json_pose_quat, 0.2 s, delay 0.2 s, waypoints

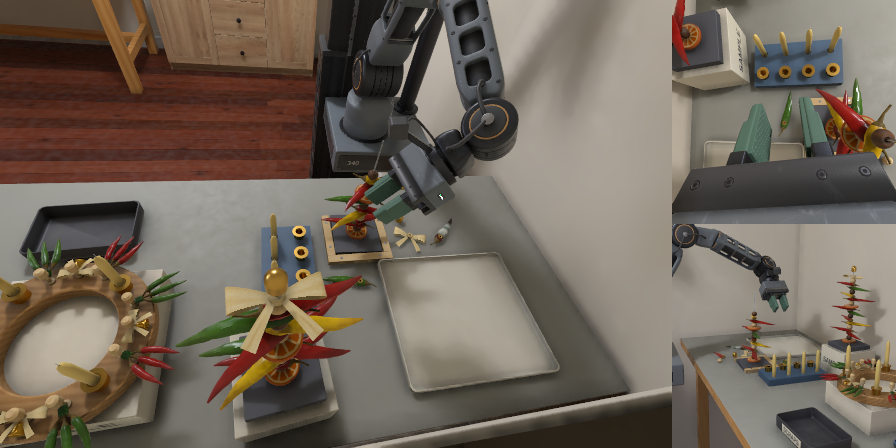R 541 -102 1027, 11 -70 -71, -99 -15 0, 32. Base. Camera 854 -263 1392, -59 18 -78, 13 98 13
{"arm": {"position": [0.541, -0.102, 1.027], "rotation": [0.249, 0.700, -0.603, 0.290], "gripper": 0.032}, "base": [0.000, 0.000, 0.000]}

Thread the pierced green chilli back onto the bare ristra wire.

{"arm": {"position": [0.564, -0.104, 0.927], "rotation": [0.283, 0.616, -0.689, 0.258]}}
